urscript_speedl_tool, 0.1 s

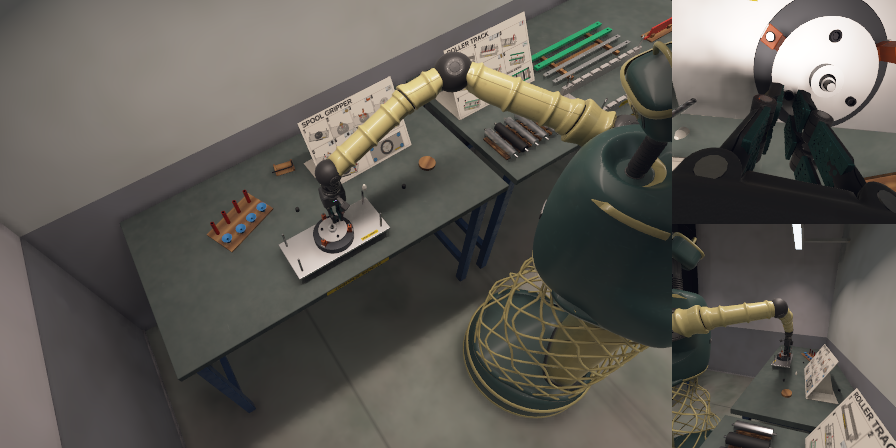R -142 1327 926, 0 100 0, -94 0 -34, 14. Base. Camera 2289, -9 83 55, 99 11 0

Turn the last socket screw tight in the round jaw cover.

speedl(in_tool([0.005, 0.024, 0.006, 0.00, 0.01, -1.74]), a=5)
rq_move(223)
set_base([0.000, 0.000, 0.00])
